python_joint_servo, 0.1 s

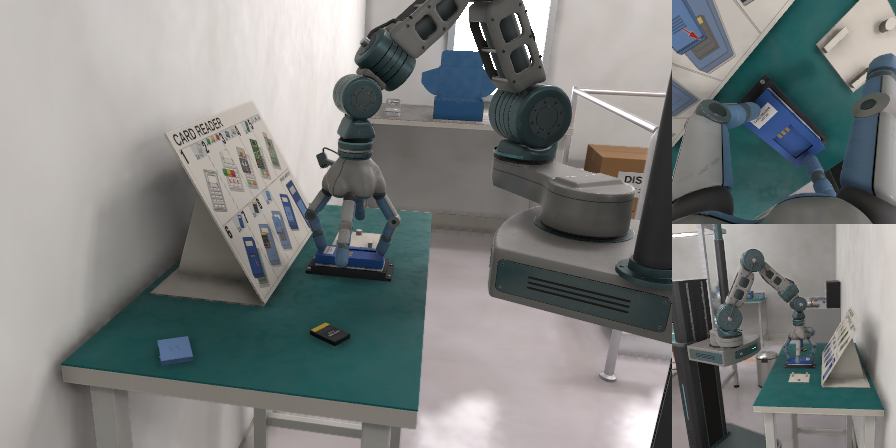R joints 34 -82 20 122 0 38 -156, 419 148 53, 0 0 -100, -92 -40 0, 89, tips 0 -54 158, 124 0 138, 0 54 158, -124 0 138. Torso joints 574. Base. Camera -94 1029 429, 50 -81 -32, -84 -54 3
arm.servo_j([0.597, -1.423, 0.354, 2.127, -0.001, 0.664, -2.722])
arm.gripper.move(0.089)
arm.move_thumb(0.000, -0.054, 0.158)
arm.move_index(0.124, 0.000, 0.138)
arm.move_middle(0.000, 0.054, 0.158)
arm.move_ring(-0.124, 0.000, 0.138)
torso.move(0.574)
base.move(0.000, 0.000, 0.000)

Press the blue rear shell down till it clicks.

arm.servo_j([0.595, -1.420, 0.371, 2.128, -0.001, 0.647, -2.722])
arm.gripper.move(0.090)
arm.move_middle(0.000, 0.055, 0.158)
